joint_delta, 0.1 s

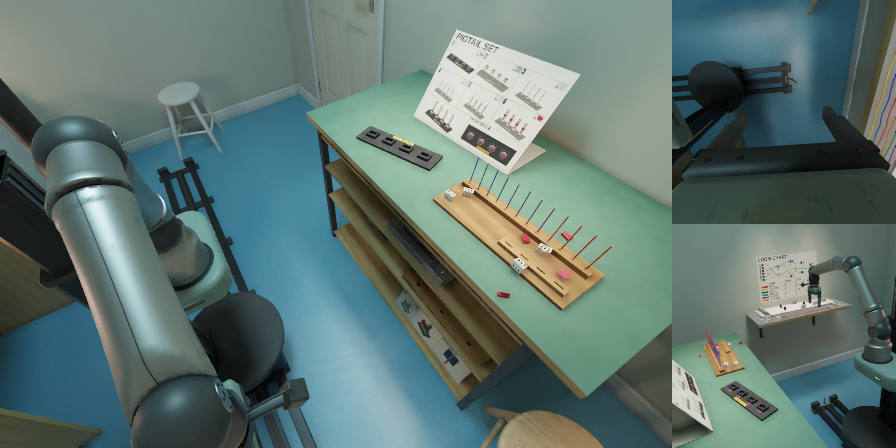R joints 75 25 -10 82 5 74 -86, 111 -544 168, 0 0 -100, 0 -100 0, 110. Torso joints 377. Base. Camera 223 -656 697, 26 58 -77, 87 -49 -8

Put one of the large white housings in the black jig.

R500500500501500500500500 B500440499
